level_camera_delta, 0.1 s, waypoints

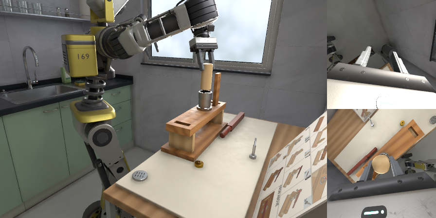R 184 107 884, 17 93 -33, -89 0 -46, 44. L -70 78 1422, 33 90 27, 88 -40 25, 58. Camera 421, 0 31 95, 100 -1 0

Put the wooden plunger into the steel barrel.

R502506500499501501490 L500500500
